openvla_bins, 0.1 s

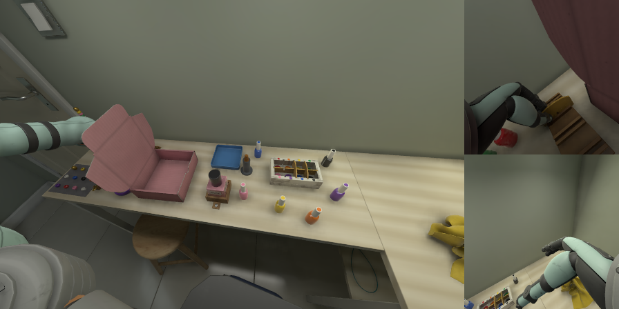R 315 -19 80, -32 -3 95, 89 -36 28, 81, tips 13 -10 103, 18 89 104, 3 90 105. L -371 -26 649, 28 66 70, -19 75 -63, 0, tips 13 -32 105, 18 -44 106, 3 -45 106. Base. Head 19 36. Camera 473, -8 -66 -75

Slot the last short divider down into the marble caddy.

128 128 128 128 128 128 255 128 128 128 128 128 128 128 128 128 128 128 128 128 128 128 0 128 125 127 128 129 127 128 129 128 128 128 128 128 128
